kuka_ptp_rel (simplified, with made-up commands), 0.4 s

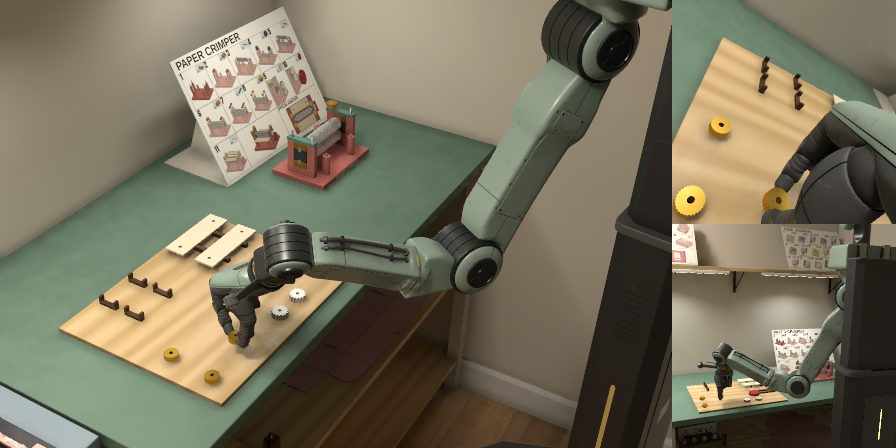R joints -63 21 94 -36 -101 65, 430 446 60, 0 1 -100, 97 -22 0, 9, tips 19 36 149, 21 75 150, 8 52 80, -13 49 72. Torso joints 637. Base. Camera -439 1326 1099, 50 -67 -55, -79 -62 3

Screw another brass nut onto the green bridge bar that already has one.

PTP_REL {A1 9.93, A2 -6.77, A3 12.83, A4 2.21, A5 -0.01, A6 -11.21}
GRIP(0.0)
SET_middle({middle_x 0.1, middle_y 1.1, middle_z -3.3})
SET_ring({ring_x 0.0, ring_y 1.2, ring_z -3.2})
